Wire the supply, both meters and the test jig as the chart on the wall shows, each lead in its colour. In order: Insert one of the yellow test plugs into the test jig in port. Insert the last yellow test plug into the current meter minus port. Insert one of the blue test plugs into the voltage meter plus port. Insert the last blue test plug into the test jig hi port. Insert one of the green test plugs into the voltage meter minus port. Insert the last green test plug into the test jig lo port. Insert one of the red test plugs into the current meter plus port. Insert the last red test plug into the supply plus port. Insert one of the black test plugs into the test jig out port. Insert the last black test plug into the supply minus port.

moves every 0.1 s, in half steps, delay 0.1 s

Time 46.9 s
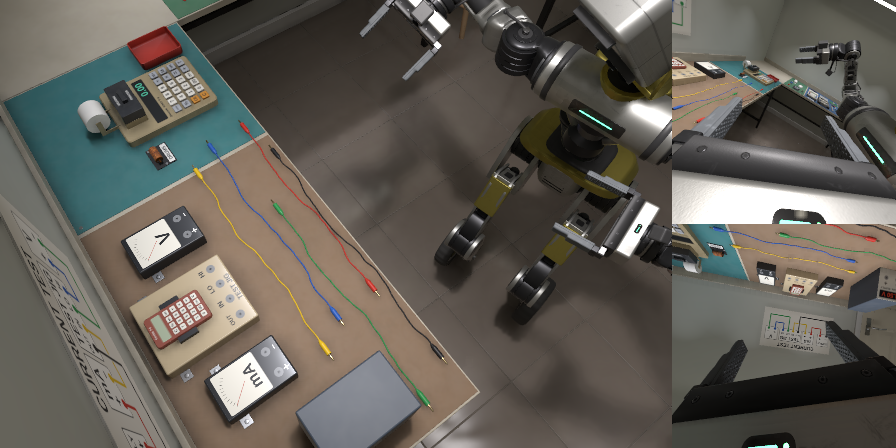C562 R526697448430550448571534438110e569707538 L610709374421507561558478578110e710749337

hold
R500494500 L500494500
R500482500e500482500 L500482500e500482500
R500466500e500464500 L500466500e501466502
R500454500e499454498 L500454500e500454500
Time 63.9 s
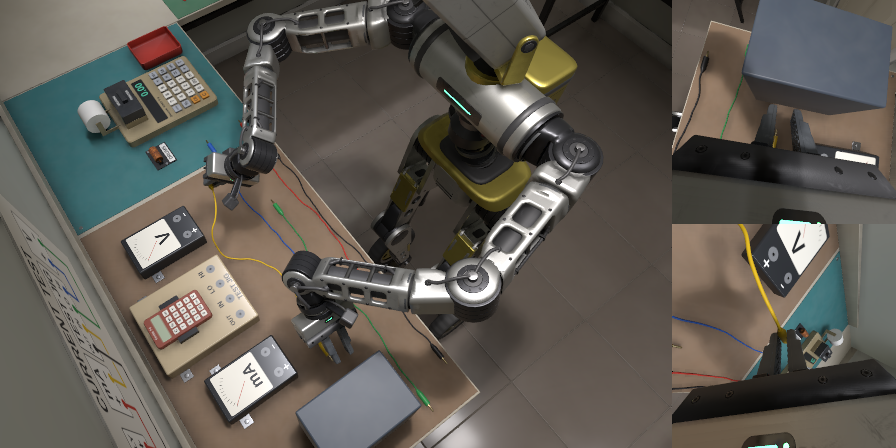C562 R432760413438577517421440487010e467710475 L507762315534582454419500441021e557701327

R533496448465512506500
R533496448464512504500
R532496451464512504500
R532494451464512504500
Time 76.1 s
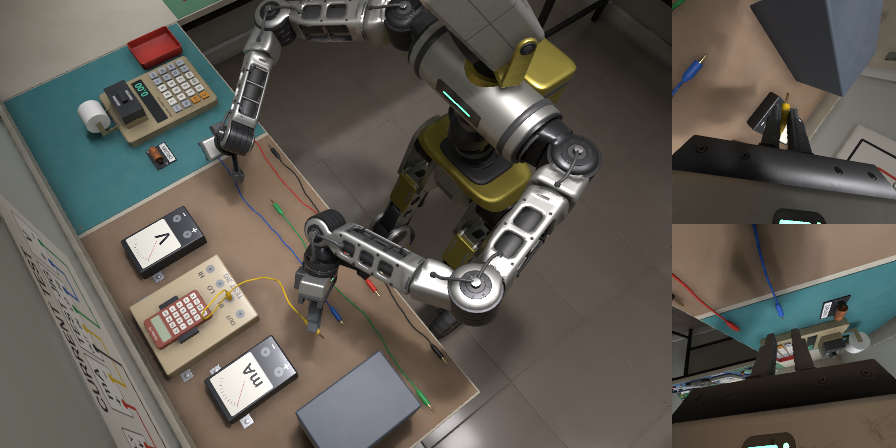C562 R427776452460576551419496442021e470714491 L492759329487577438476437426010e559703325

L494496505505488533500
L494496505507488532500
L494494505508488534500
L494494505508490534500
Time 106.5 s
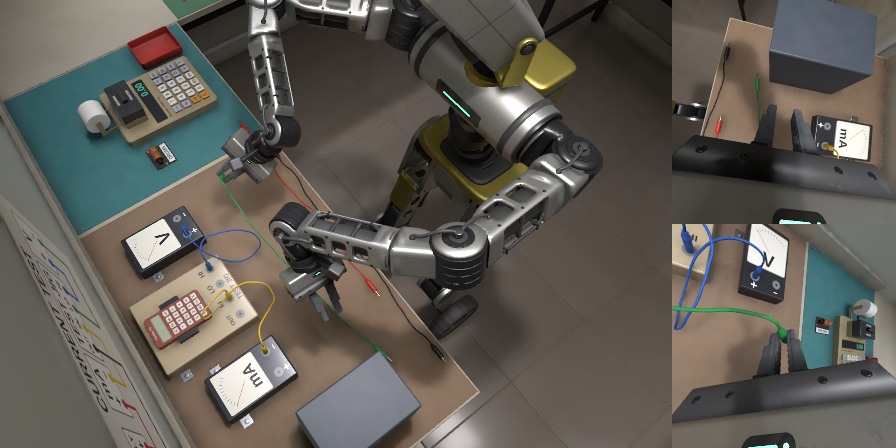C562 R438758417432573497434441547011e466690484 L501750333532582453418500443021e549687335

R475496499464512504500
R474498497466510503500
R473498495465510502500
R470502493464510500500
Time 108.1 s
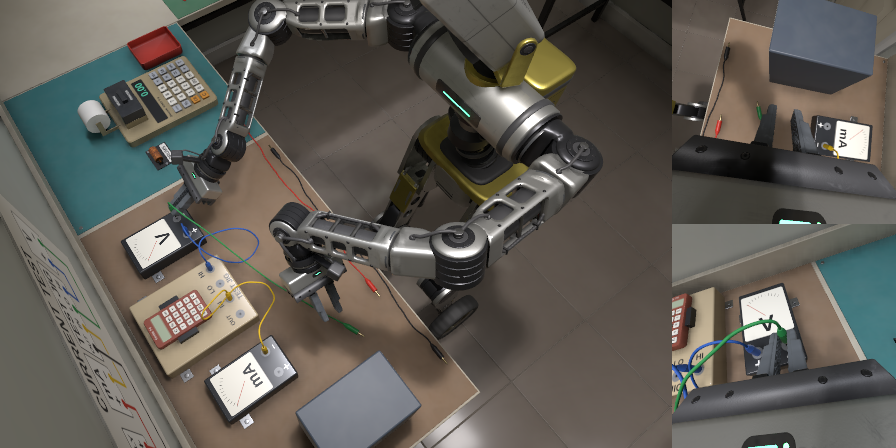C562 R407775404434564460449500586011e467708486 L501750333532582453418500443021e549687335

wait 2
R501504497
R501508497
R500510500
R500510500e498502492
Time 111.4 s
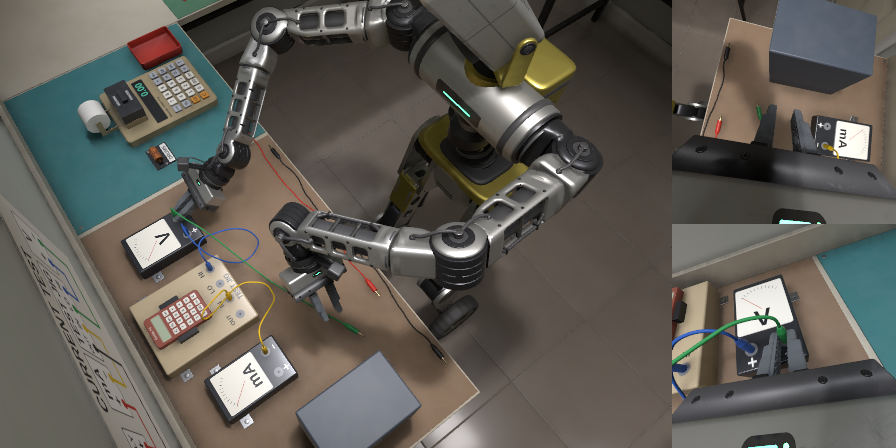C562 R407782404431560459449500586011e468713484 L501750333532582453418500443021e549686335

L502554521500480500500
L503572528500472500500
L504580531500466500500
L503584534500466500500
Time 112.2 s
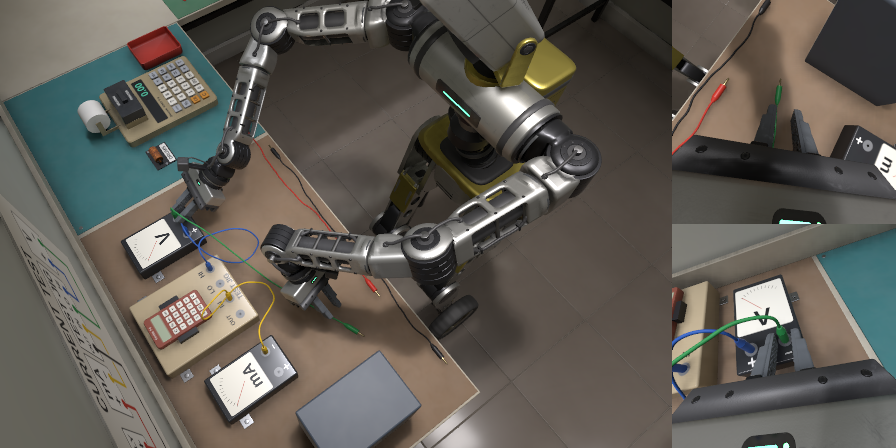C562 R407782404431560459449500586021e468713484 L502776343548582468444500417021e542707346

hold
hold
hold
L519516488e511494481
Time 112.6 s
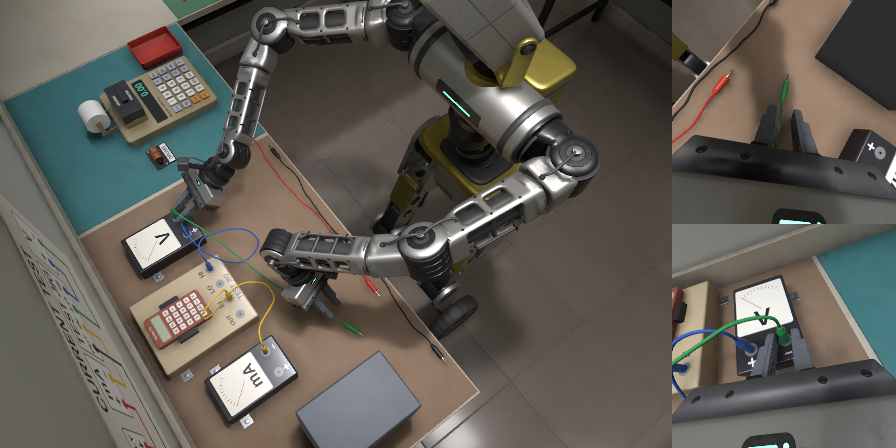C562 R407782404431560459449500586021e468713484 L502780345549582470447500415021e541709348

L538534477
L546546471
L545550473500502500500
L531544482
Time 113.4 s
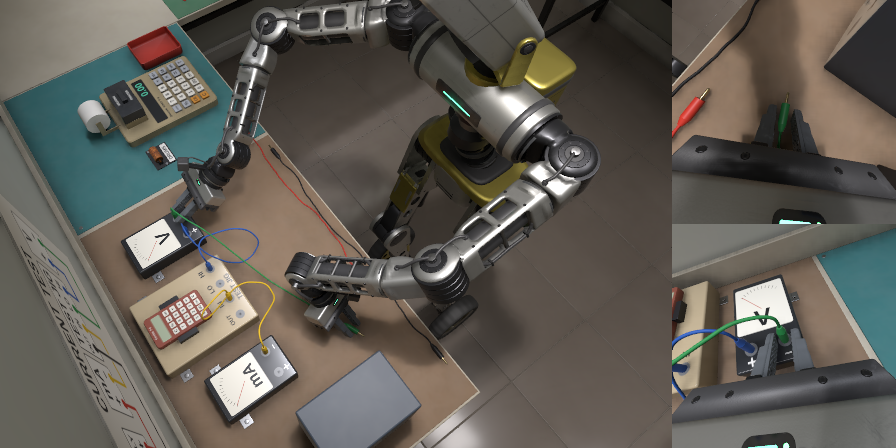C562 R407782404431560459449500586021e468713484 L513793338548582469446500416021e548714339

hold
hold
hold
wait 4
R512488507 L500478500498500501500
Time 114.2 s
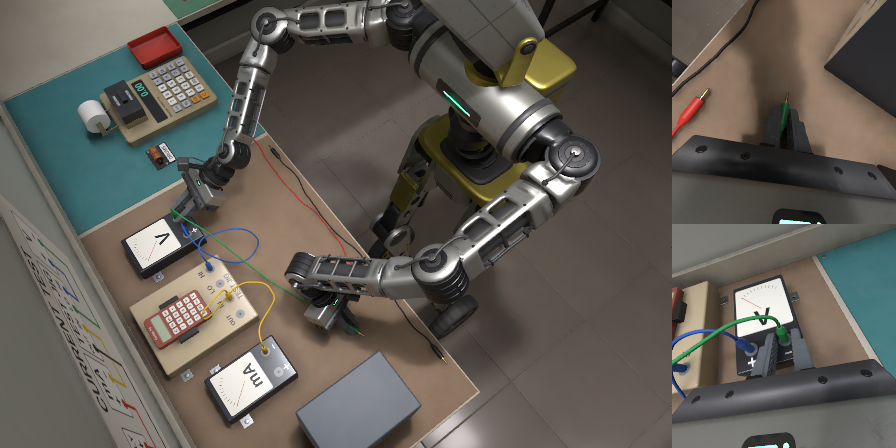C562 R408782404431560459449500586021e468713484 L513793338549582469447500416010e548714339

R527472518503500501500 L496450502496500502500
R540452527509498505500 L489422505489498505500
R549444532514498506500 L482410509482496509500e495442494
R545444532522496509500 L474410511476494514500e490440503
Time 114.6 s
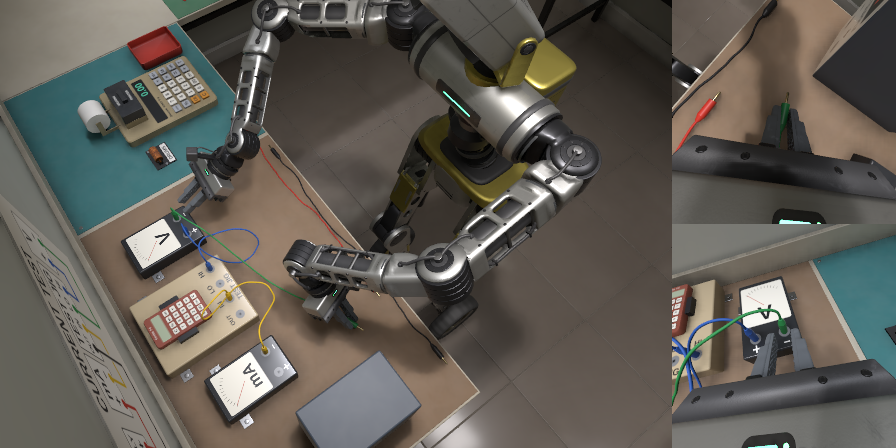C562 R414774408431561461448495585021e469710490 L511781339546581465447493415010e548708337

R533454531530494512500 L469420515474494520500e486444512
R521472530535492512500 L464438518474496524500
R514486529536494509500 L462458519476496528500
R512496530535494507500 L462472519479494530500
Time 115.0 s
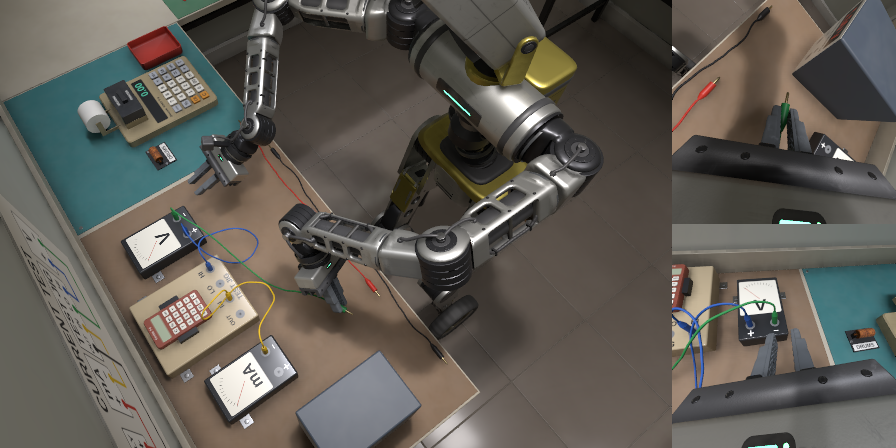C562 R421766415427562472446472579021e469703496 L504765342535580450454468417010e546696339

R511496528535492507500 L462480519482494531500
R511498530536492505500 L463486520485496532500
R510500529535492503500 L461490521488496535500
R510500529535492503500e496484493 L460494522491496536500
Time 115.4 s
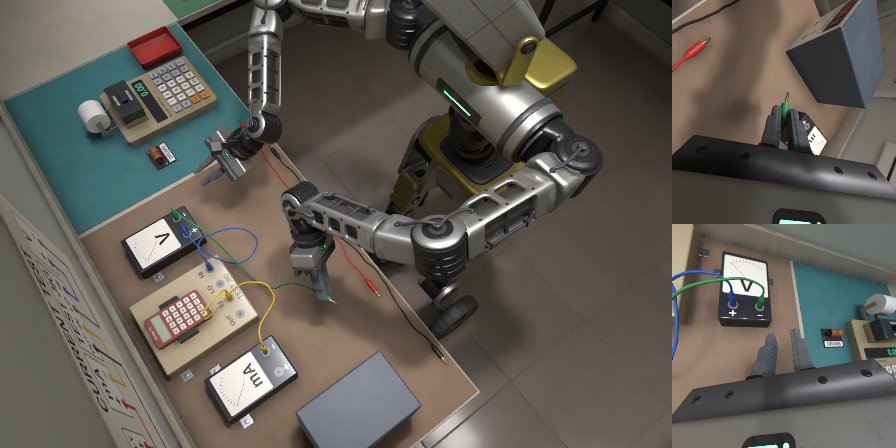C562 R423765421425565485443450565021e469700496 L496761347517579441468448421010e543692342

R511500530537492502500e496480491 L460494522494496537500
R509500531536492500500 L462494523496498538500e494490510
R508502530535492498500 L461494521496498538500
R510504529536492496500 L461496521498496537500
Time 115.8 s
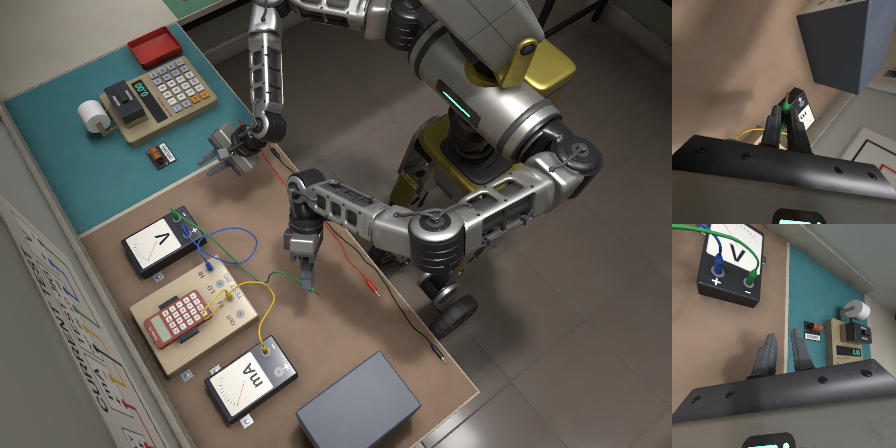C562 R426765428425566498440434545021e468697494 L487759351497578437486437423010e542691344

R511504530535492494500 L462496523502496535500
R511502530534490492500 L464494522502498537500
R511504530534490492500 L464494522505500538500
R511504530533490490500 L464494522507500537500
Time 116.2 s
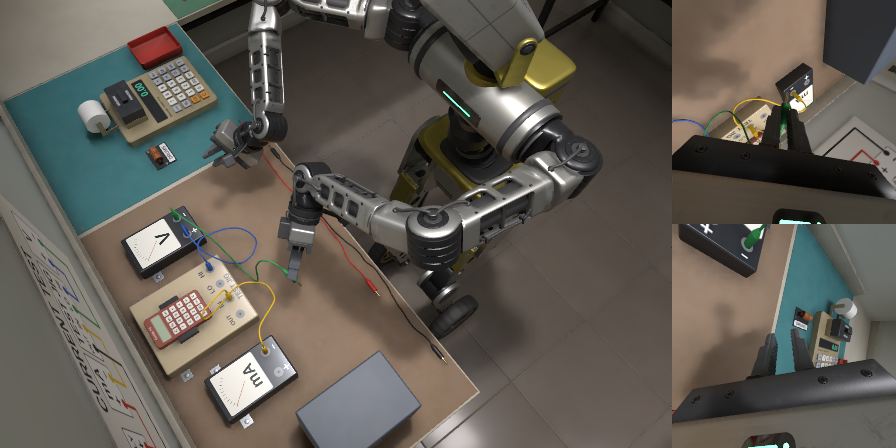C562 R428766435428569510434428522021e468695493 L479758356477574437506437423010e541691345

R511504530532490489500 L466494521509500536500
R511504530532490489500 L466494521511500535500
R511504530531490487500e500502500 L466494521511500535500
R511504530531490485500e502508508 L465498519514502533500
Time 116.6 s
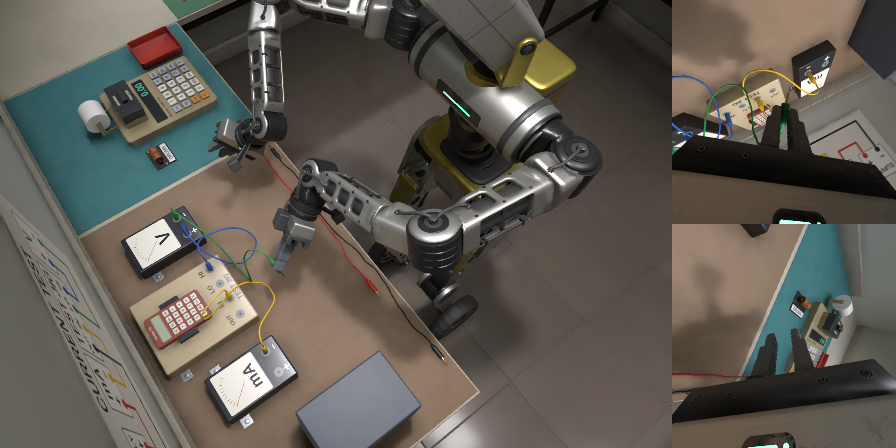C562 R430767442432570522428431498021e468693493 L471757361457569442523446419010e542692345

R511504530530488483500e502502504 L462500519516502532500e504508494
R512504530529488481500 L458502514520502532500
R511504530529488481500 L455506513522504531500
R511506530528488480500 L451514509523506529500
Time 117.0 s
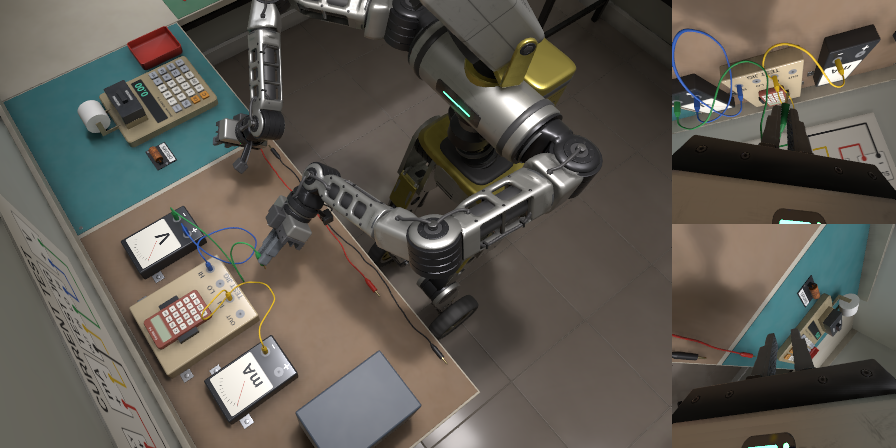C562 R433767448439572533421444477021e468694494 L462757365439564452533465412010e542695343

R511506530527488478500e502506508 L442522504524506526500
R511506532527488478500e503512510 L429534492526504521500
R513506531524486477500e504504512 L421546485524504517500
R512506530522486476500e503494510 L429552483520504514500
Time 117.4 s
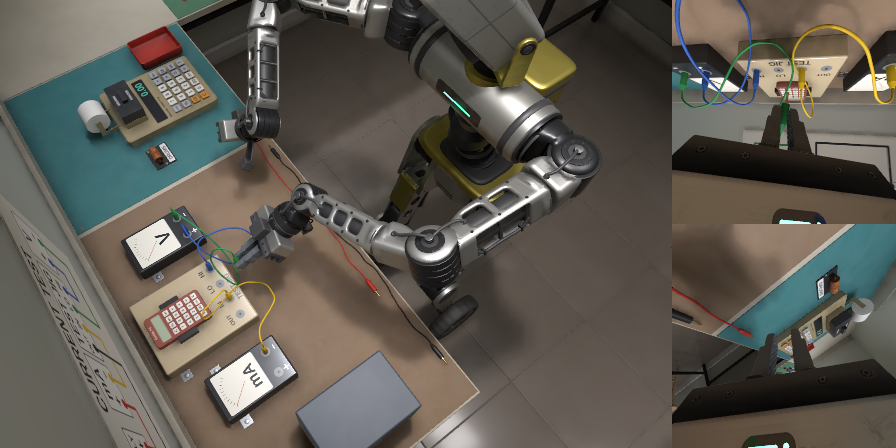C562 R435769455448574543416465459021e469694495 L448763364427559466534488407010e543704343

R512504530521486474500 L446550486516504510500
R512506530521486474500 L469542491510504506500
R511506526517488476500 L485534496
R509504522514490480500 L493518499
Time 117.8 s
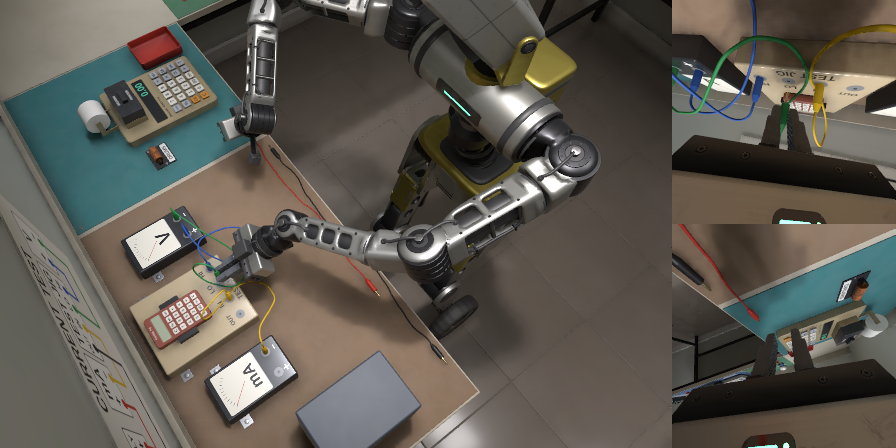C562 R438770462457576549417489446021e469693497 L438773362422557474532500405010e542713349

R506502517510492484500
R504502509505496493500
hold
R500500500500500500500
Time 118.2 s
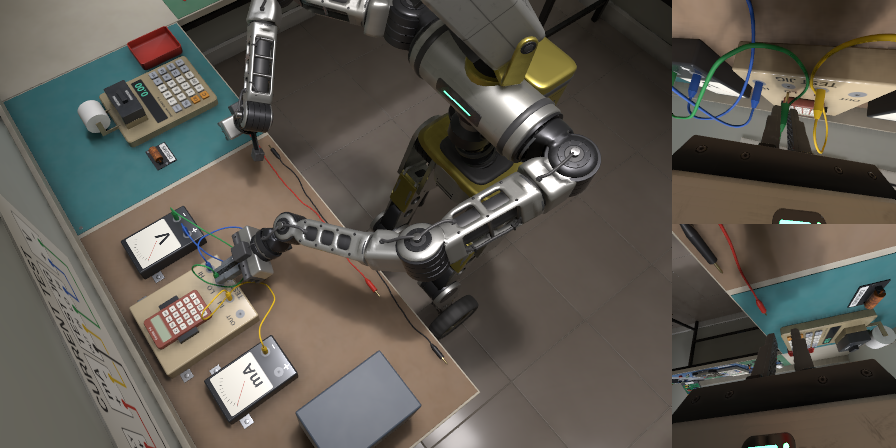C562 R439771465462576552419500441021e470693498 L438775362422557474532500405010e542715350

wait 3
L500504500
L501506502
L501510502501500502500
L500510500
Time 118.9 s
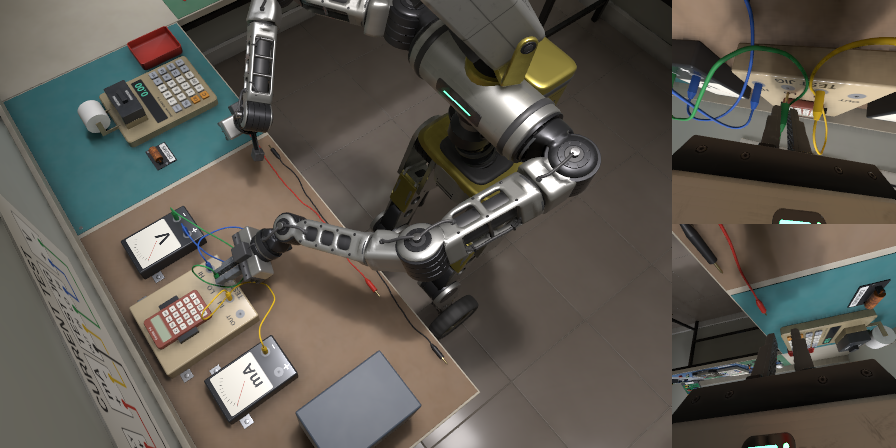C562 R439770465462576552419500441021e470693498 L438775362422557474532500405010e542716350

L500510500
L498510501
L500512500
L500512500
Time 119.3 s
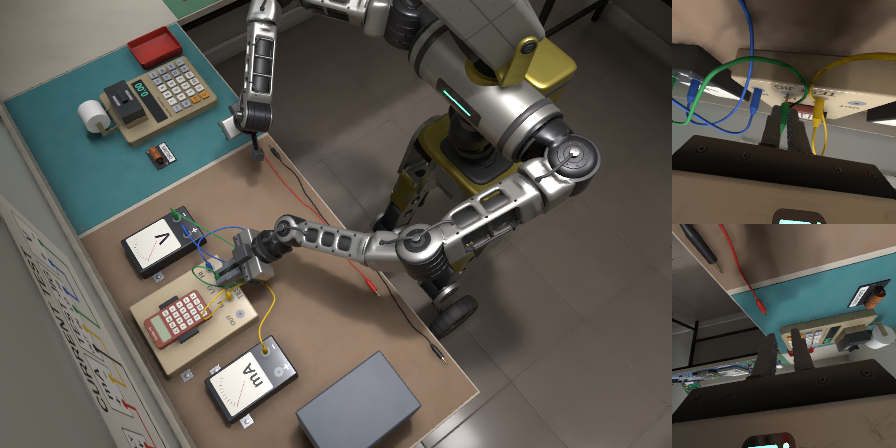C562 R439770465462576552419500441021e470693498 L437778362422557474532501405010e542718351

L502514499
L503516501
L503516501
L503516501
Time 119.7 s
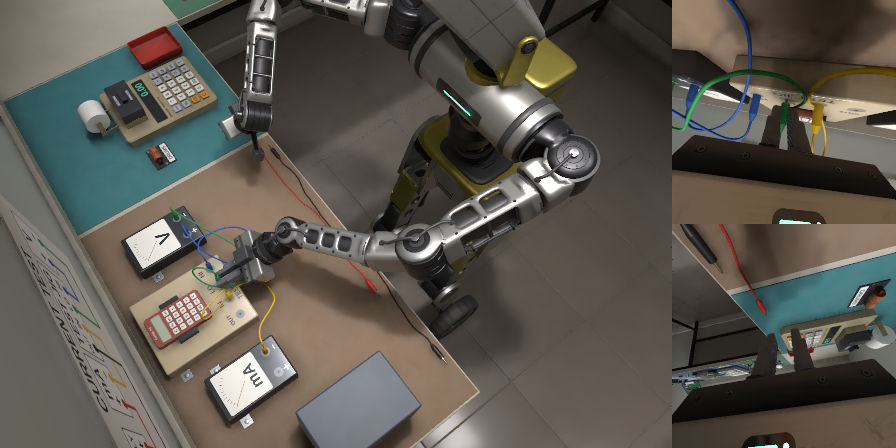C562 R439770465462576552419500441021e470693498 L438780362421556474532501405010e542719352

L504520500
L505524502
L505528502
L505528502
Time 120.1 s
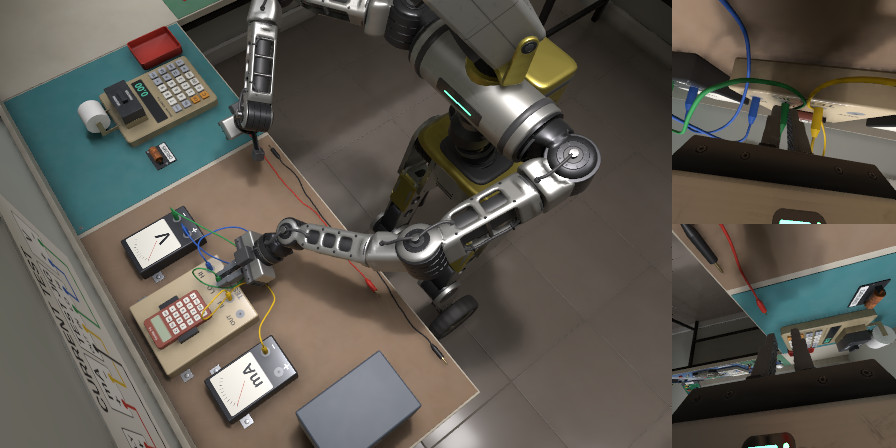C562 R439770465462576552419500441021e470693498 L438781362421555473532500405010e542720353

L508530503e496506504
L508536503
L508540503
R497502499 L497502499500500500500
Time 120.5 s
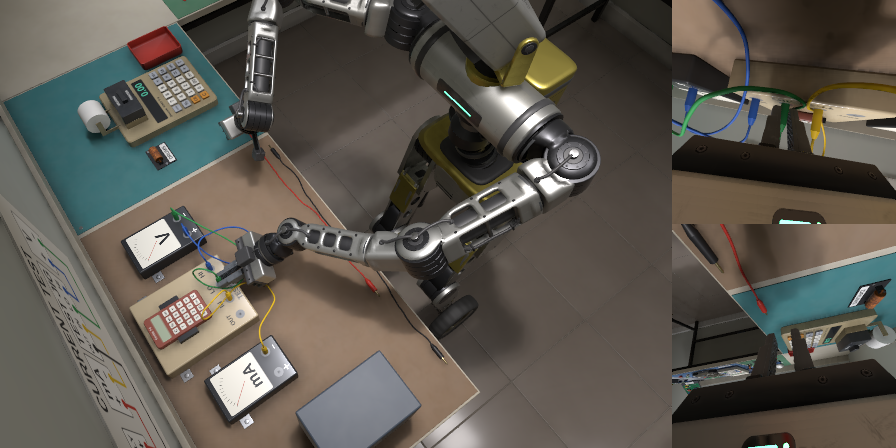C562 R439770465462576552419500441021e470694499 L438781362420553473532500405010e542721353

L497502499
L497502499501500497500
hold
hold
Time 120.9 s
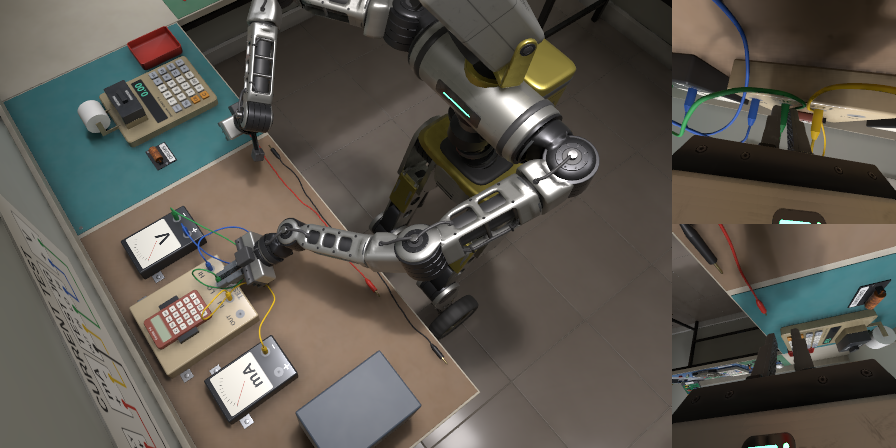C562 R439771465462576552419500441021e470694499 L437781362420553473532500405010e542721353

hold
L500500500
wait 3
R520520508 L500500500500500500511
R538538519
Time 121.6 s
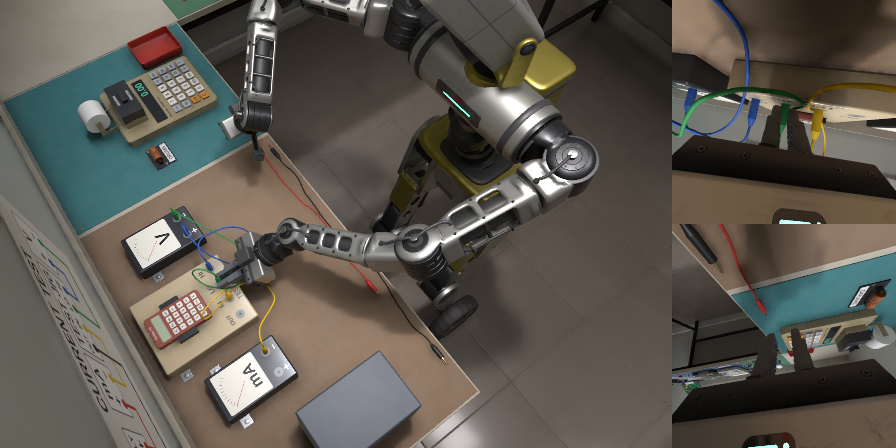C562 R439771465462576552419500441021e470694499 L437781362420554473532500405010e542721353

R540542523
R534536519e507526514
R521520510e505522511
hold
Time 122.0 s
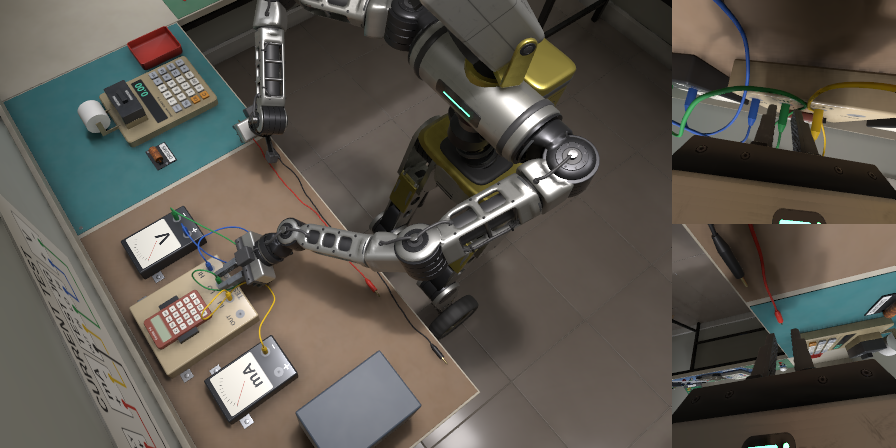C562 R447779469462576552419500441021e471698501 L437781362420554473532500405021e542720353

hold
R500500500
R497504504
R486518518
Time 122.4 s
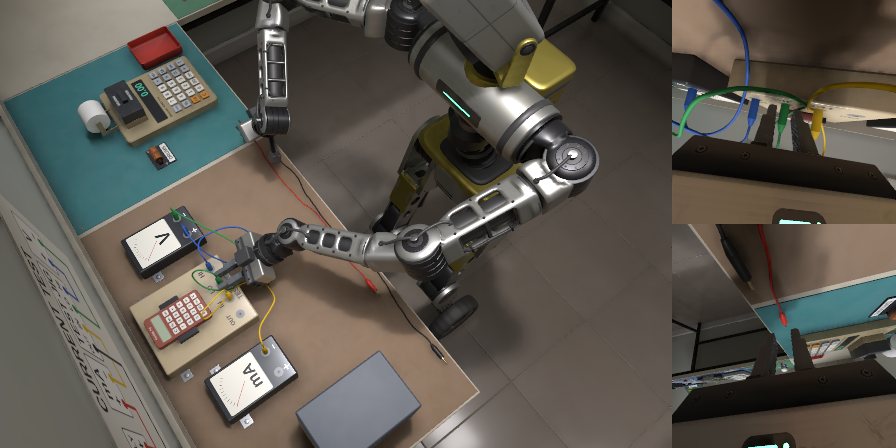C562 R448780469462576552419500441021e471699502 L437781362420554473532500405021e542721353

R477532534
R472544543499500498500e512518525
R472552543e512526519
R479546530
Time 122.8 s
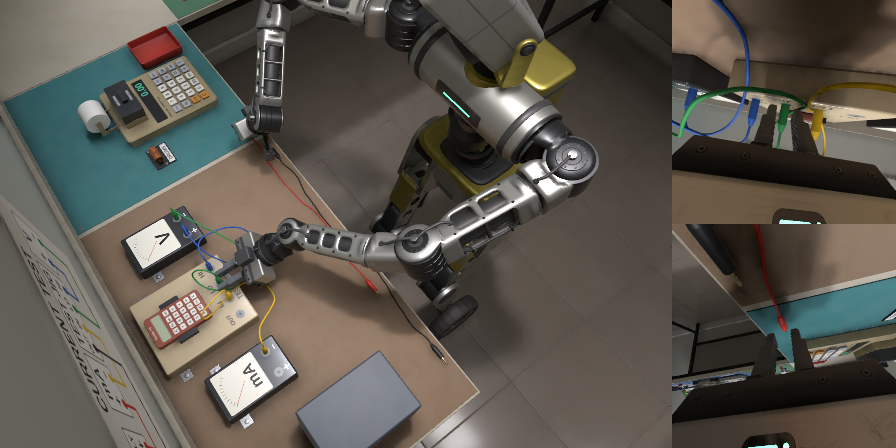C562 R443788477463577552419500442021e473702505 L437781362420554473532500405021e542721352

R489534514
R496518504 L500502500
hold
hold
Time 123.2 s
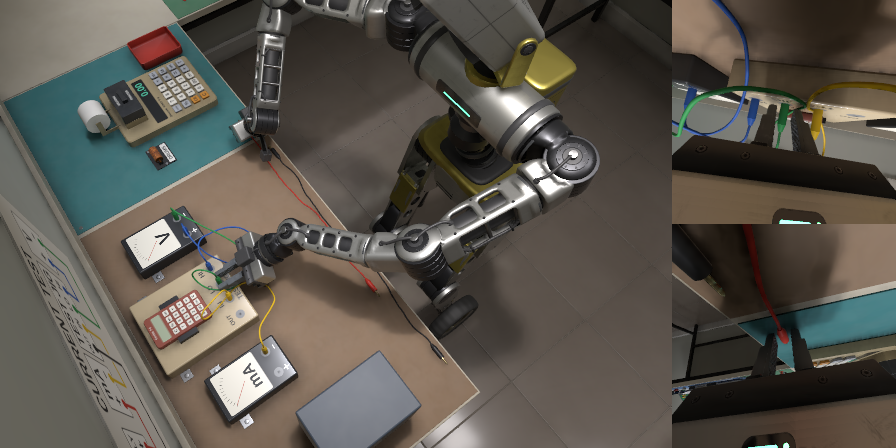C562 R441793480463577552419500441021e473705506 L437781362420554473532500405021e542721353

R501504502500500500480
hold
hold
hold
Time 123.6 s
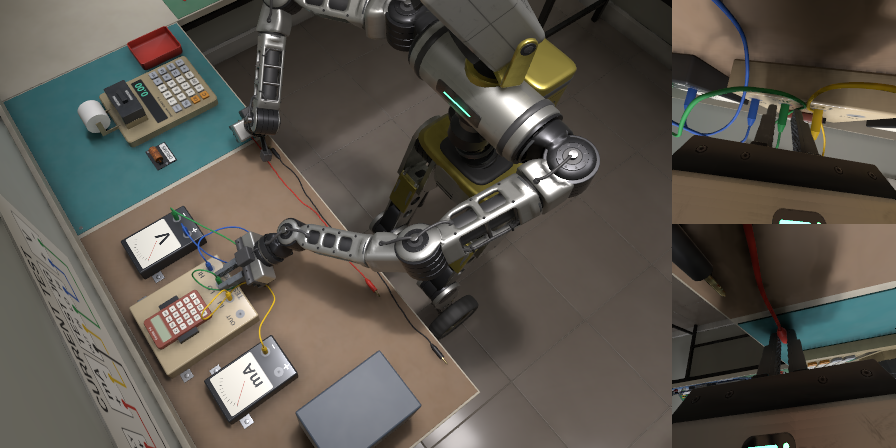C562 R441793480462577552419500441011e473705506 L437781362420554473532500405021e542721353

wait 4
R501478497 L516490505
R504452489497500504500 L534476510499500498500
R507428470494502510500 L550456516494500496500
R510418453490504516500 L562442516488500495500
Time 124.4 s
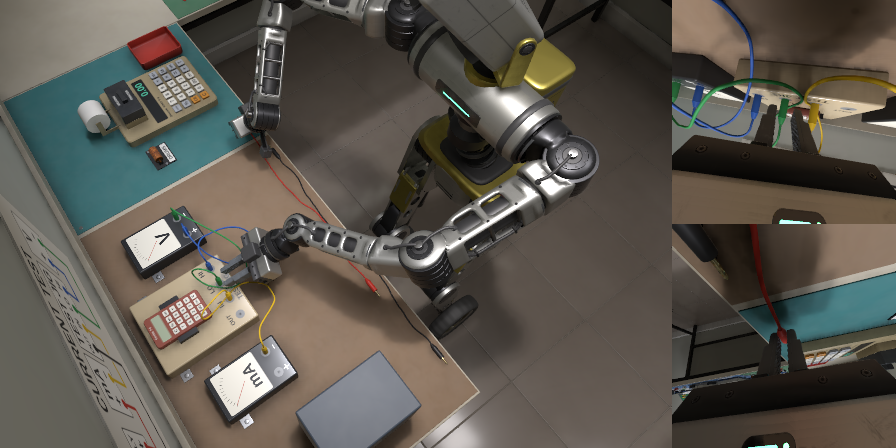C562 R441786478461577551419497441011e474703508 L442777364421554472532499405021e543719348

R514420437486504520500 L565442506481498489500e508444462
R517426425480504523500 L564450491473498482500
R519438412476506523500e482486469 L566464476470498479500
R522454404472506520500e476484452 L569478464471498477500
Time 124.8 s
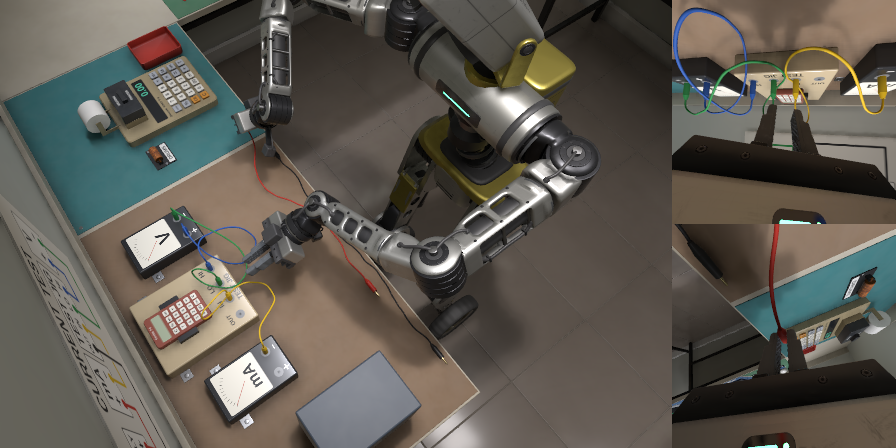C562 R444769463450576542419477446011e474700508 L457765364426556463532481407021e546708340

R524466399469506519500 L573486458472498474500
R526476398467506519500 L572486456472500474500
R526484398465506515500 L574488455473500473500e519462475
R527488397465506511500 L575490454475500472500e521460479
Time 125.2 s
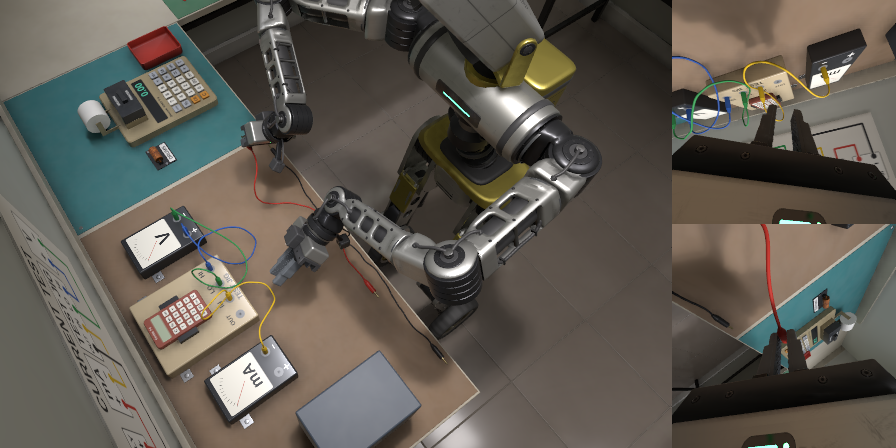C562 R450762441441576526422454458011e469698496 L473762355437560450526456414021e550699334

R528492395463504507500 L577492453476500469500e520462481
R528494395462504505500 L576492451478500469500e525462479
R527494393462506505500 L576490451481500467500
R530498394463506502500 L579494452483500466500
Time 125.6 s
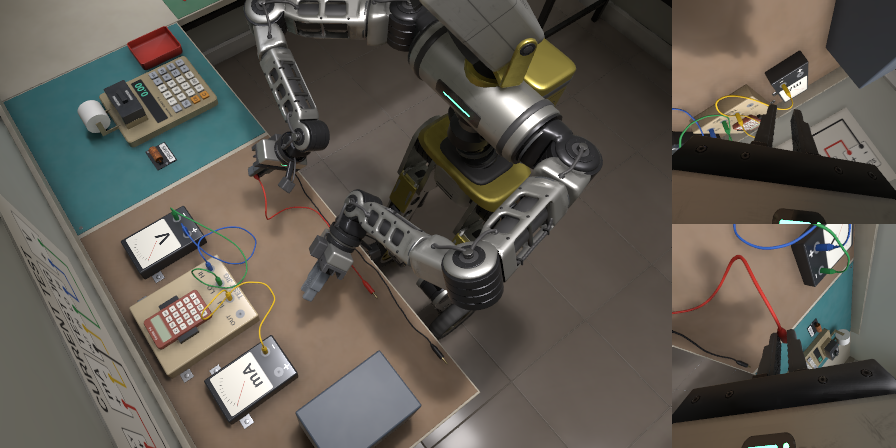C562 R457760418437578507423440477011e466700481 L490760345450563440514438423021e555690329

R528494395462506501500 L581490451483502466500
R528494395462506499500e504514436 L581492451485502465500e539466474
R530494394463506498500e508512438 L581492451489502465500e539466481
R529494396462504496500e511518441 L581492451491504464500
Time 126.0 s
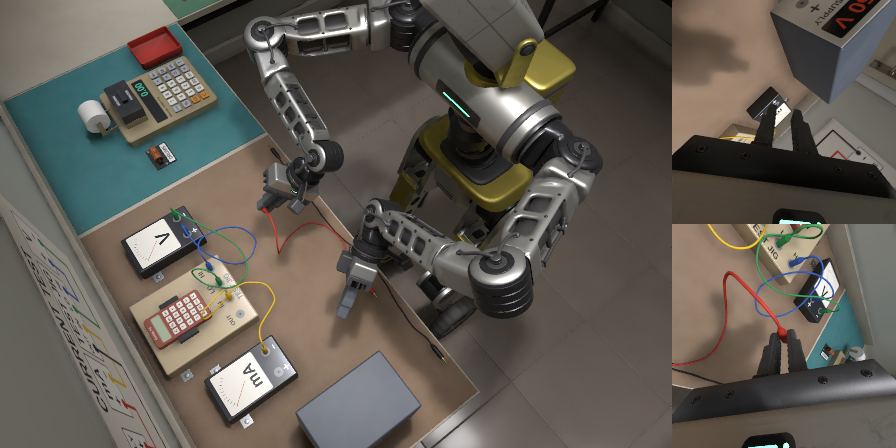C562 R463759394437577488423437499011e466705466 L508757334466567434495428430021e563684323

R530494398462504494500e512522447 L583492450491504464500e555486471
R531494400463504494500e515522448 L583492452493504463500e564500466
R529494401464502491500e518522451 L585494451498504463500e570498470
R527494402463502489500e518522455 L584494450498506465500e579504470
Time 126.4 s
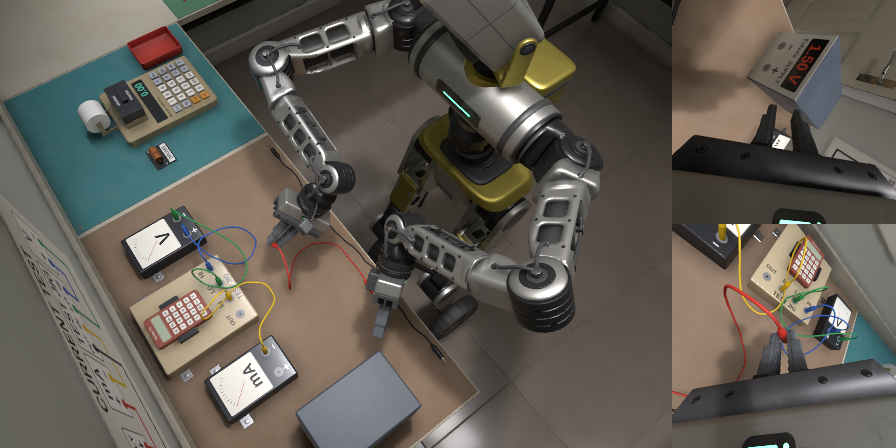C562 R470758372440574470420443519011e469709453 L526756324483571431472430435021e576680317

R527496404464502486500e521524456 L584492450500506464500e585508474
R526496403465502484500e522524458 L584492450502506463500e589514476
R522500404467502483500e524526459 L583492452505506464500e591514482
R518506404468500480500e528526462 L581494456506506468500e591520491
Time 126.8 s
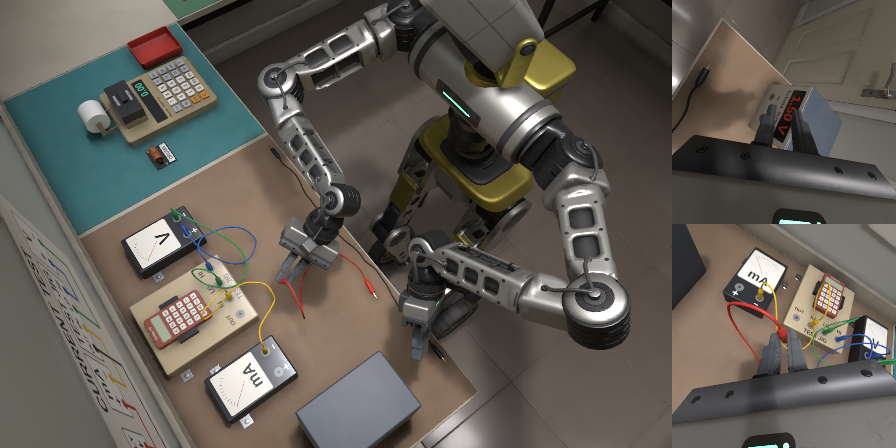C562 R476757350448570452415460534011e474714443 L545754313500574433451441436021e595681311

R512514403469500477500e530528461 L566496463506506475500e576518496
R504520400471500477500 L548496472504504480500
R489536405477498476500 L526498485503502487500
R477550413482498478500
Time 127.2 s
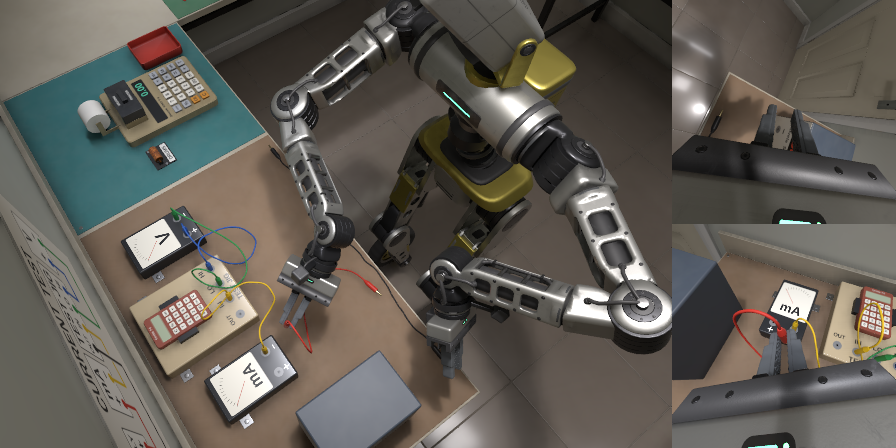C562 R478761328459566437410483541011e481720434 L558753305510576436439454436021e612684310

R474554430486500480500 L500500500500500500500
R479550448488500486500
R485542469494498492500
R491532487
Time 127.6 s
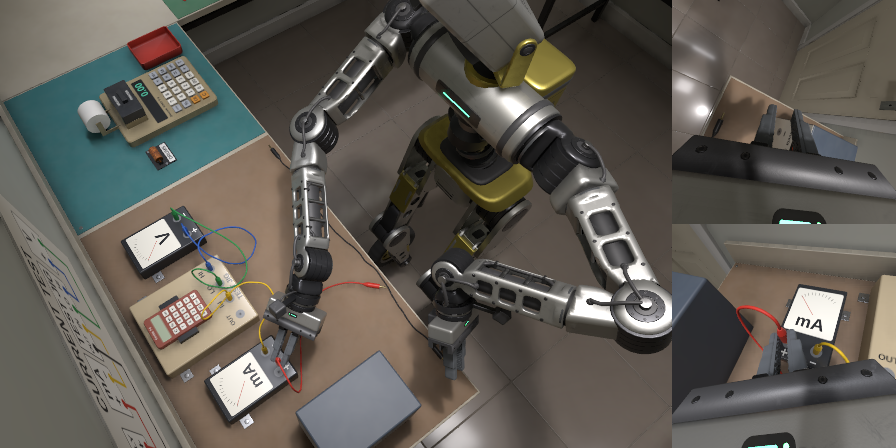C562 R474772314468565431409500541011e491725424 L559753305511576436439454435021e613684310

R496520496
hold
R498500501
hold
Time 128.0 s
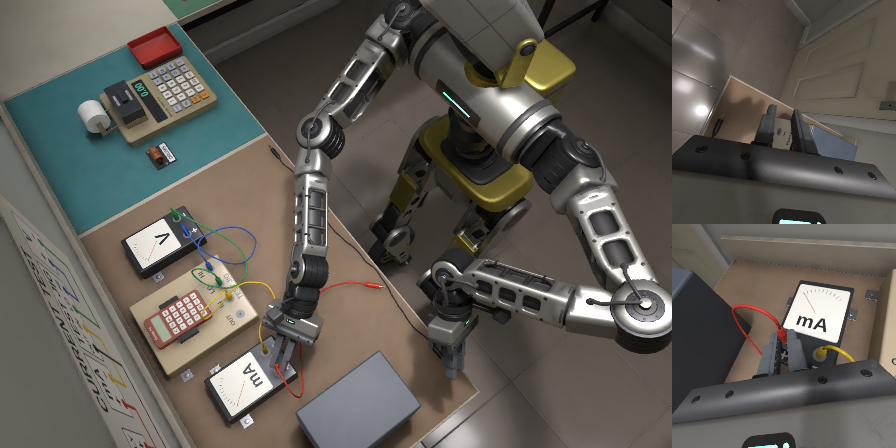C562 R473775312469565430409500541011e495726422 L559753305511576436439454435021e613684310

hold
hold
hold
R500502500498500501500
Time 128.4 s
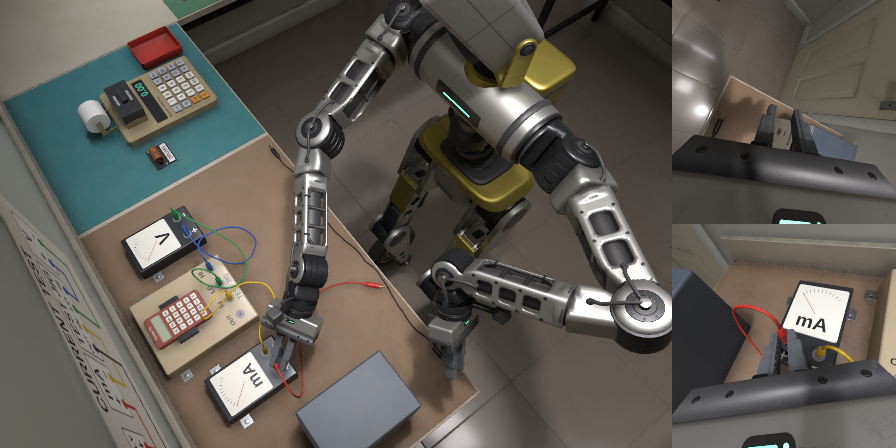C562 R473775313469565430409500541011e495726422 L559753305511576436439454435021e613684310

R500504500
R502508499498500501500
R502510499
R500512500
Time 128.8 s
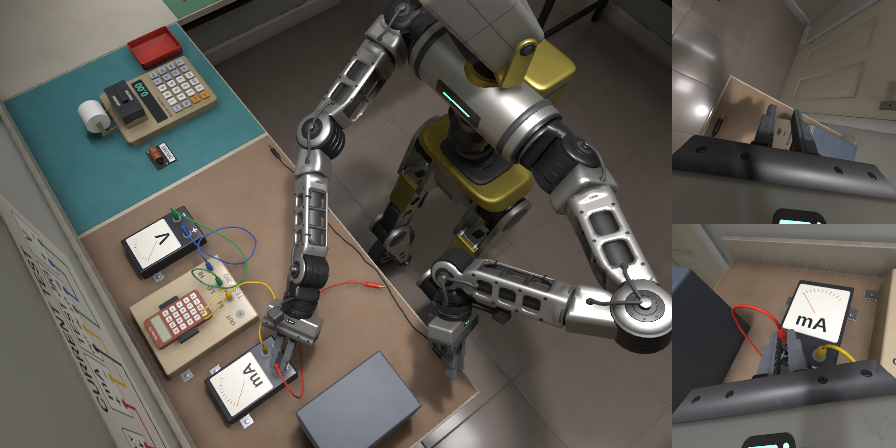C562 R473776312469564429409500541011e495727422 L559753305511576436439454435021e613684310

R500512500
R500512500
R500512500
R501514502
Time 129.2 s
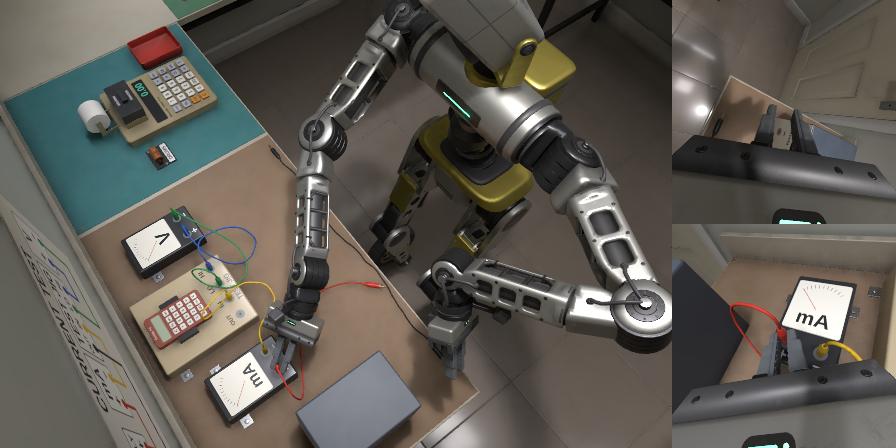C562 R473778312469563429409500541011e496728421 L559753305511576436439454436021e613684310

R501516502
R501520502
R501520502
R502520504
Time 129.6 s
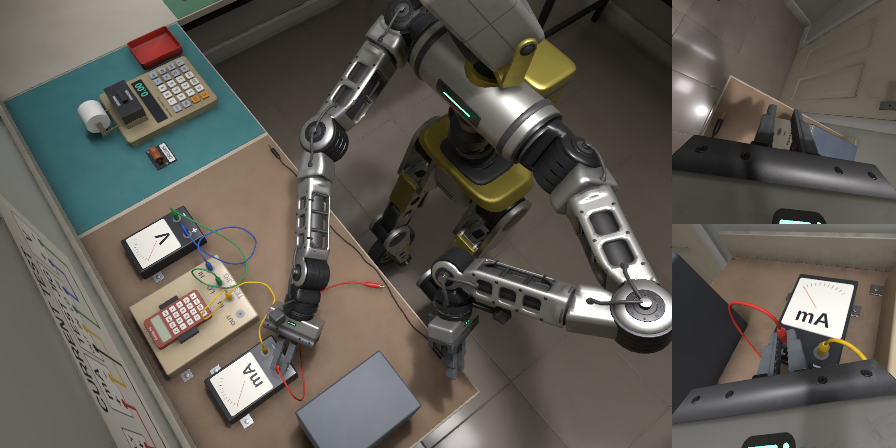C562 R473780312468563429409500541011e497729421 L559753305511576436439454436021e613684310

R500526504
R500530504
R501534506
R501538506
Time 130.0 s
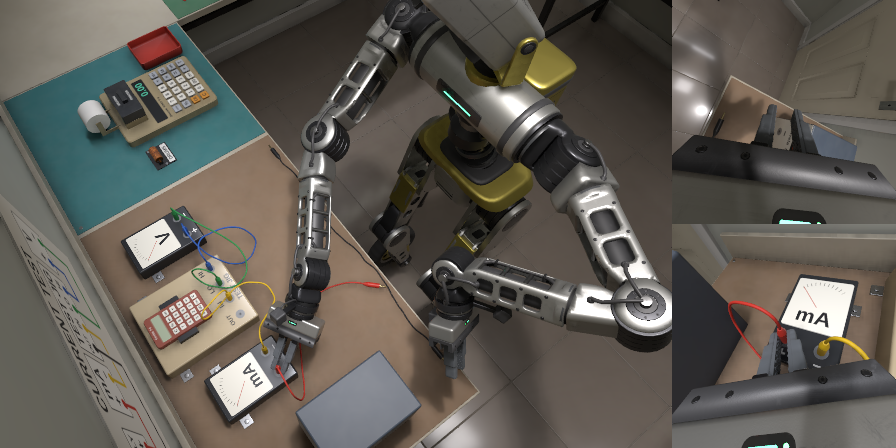C562 R473780313468561428409500540011e497729422 L559753306510576436439454436021e613684310

R502542508
R504540507
R504542509
R498504496500500500500
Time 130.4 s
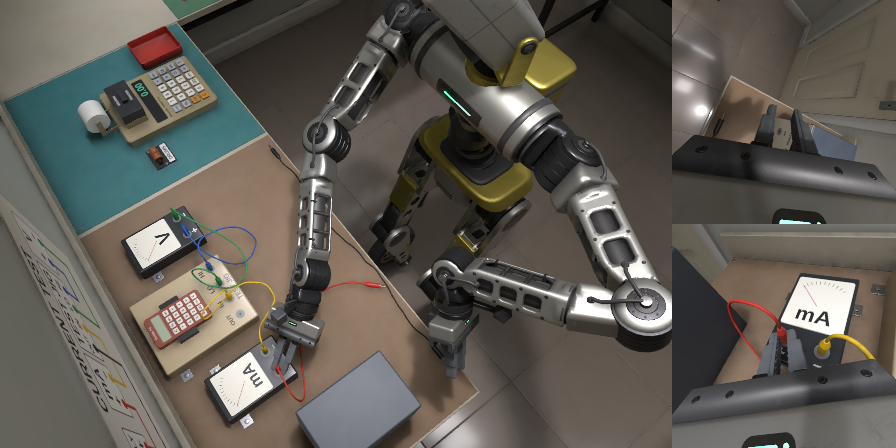C562 R473781312468560427408500540011e498730422 L559753306510576436439454436021e613684310

hold
hold
R499502498
hold
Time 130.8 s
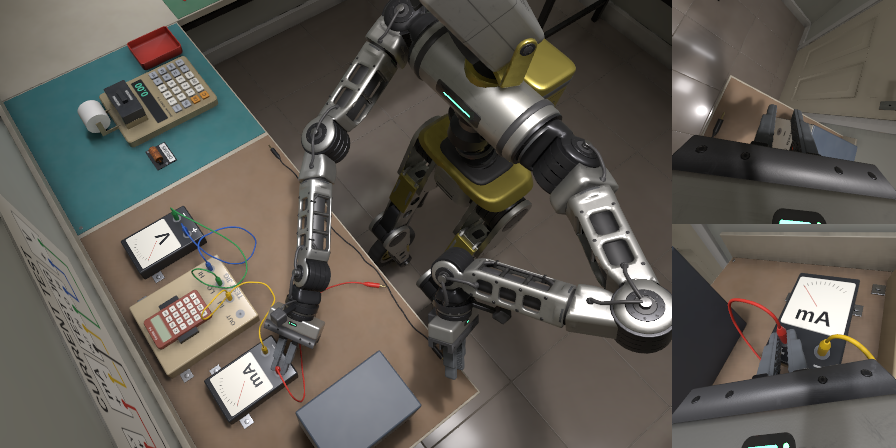C562 R473782312468560427408500540011e498731422 L559753305511576436439454436021e613684310

hold
R500500500
hold
L500502500
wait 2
